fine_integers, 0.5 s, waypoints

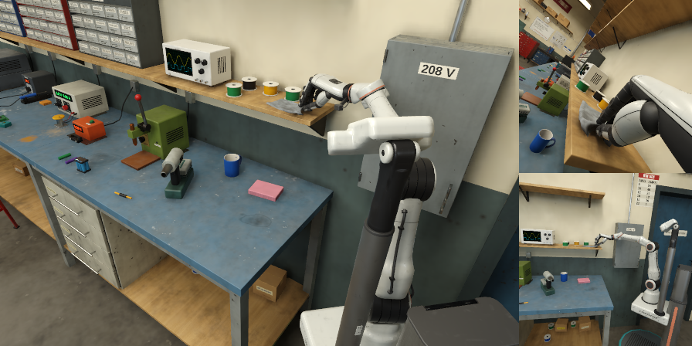R 737 59 1354, 55 33 -76, 65 40 64, 0, tips 20 55 177, 28 74 179, 5 71 178, -18 70 173, -39 73 155. Camera -478 451 1824, 84 -15 -53, -17 -99 2
73704,5860,135356,12980,23325,8476,0,2041,5549,17726,2790,7419,17907,536,7071,17819,-1771,6985,17268,-3941,7311,15544

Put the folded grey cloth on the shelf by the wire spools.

73781,5977,135721,13297,24072,7443,0,2512,9026,16276,2764,5327,17045,644,6082,17320,-1772,6980,17269,-3933,7309,15545
